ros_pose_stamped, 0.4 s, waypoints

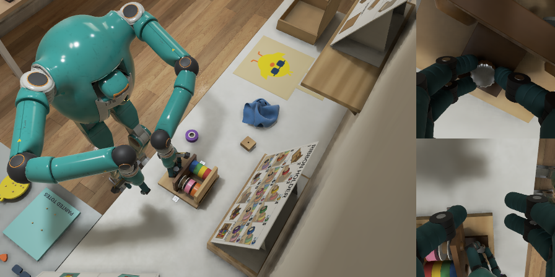R 510 -245 190, 0 0 -100, -100 -9 0, 35, tips 0 -27 146, 12 26 146, -12 26 146. L 515 -58 45, 14 10 -98, 54 -84 -1, 14, tips 0 16 145, 12 -15 146, -12 -15 146. Base. Camera 973 -454 1298, -31 41 -86, 78 63 2
right_pose: {position: {x: 0.5097, y: -0.2451, z: 0.1898}, orientation: {x: 0.738, y: -0.674, z: -0.001, w: 0.002}}
right_gripper: {position: 0.0355}
right_thumb: {thumb_x: 0.0000, thumb_y: -0.0268, thumb_z: 0.1456}
right_index: {index_x: 0.0115, index_y: 0.0258, index_z: 0.1464}
right_middle: {middle_x: -0.0115, middle_y: 0.0258, middle_z: 0.1465}
left_pose: {position: {x: 0.5151, y: -0.0583, z: 0.0450}, orientation: {x: -0.956, y: -0.279, z: -0.083, w: 0.028}}
left_gripper: {position: 0.0144}
left_thumb: {thumb_x: 0.0000, thumb_y: 0.0163, thumb_z: 0.1448}
left_index: {index_x: 0.0115, index_y: -0.0150, index_z: 0.1459}
left_middle: {middle_x: -0.0115, middle_y: -0.0153, middle_z: 0.1458}
base: {forward: 0.0000, left: 0.0000, turn_left: 0.000}

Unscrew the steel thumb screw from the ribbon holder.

right_pose: {position: {x: 0.5092, y: -0.2450, z: 0.1904}, orientation: {x: 0.738, y: -0.674, z: -0.001, w: 0.002}}
right_gripper: {position: 0.0358}
right_thumb: {thumb_x: 0.0000, thumb_y: -0.0271, thumb_z: 0.1456}
right_index: {index_x: 0.0115, index_y: 0.0264, index_z: 0.1471}
right_middle: {middle_x: -0.0115, middle_y: 0.0264, middle_z: 0.1471}
left_pose: {position: {x: 0.5127, y: -0.0466, z: 0.0474}, orientation: {x: -0.972, y: -0.214, z: -0.088, w: 0.032}}
left_gripper: {position: 0.0239}
left_thumb: {thumb_x: 0.0000, thumb_y: 0.0215, thumb_z: 0.1446}
left_index: {index_x: 0.0115, index_y: -0.0210, index_z: 0.1462}
left_middle: {middle_x: -0.0115, middle_y: -0.0214, middle_z: 0.1460}
base: {forward: 0.0001, left: -0.0001, turn_left: 0.000}
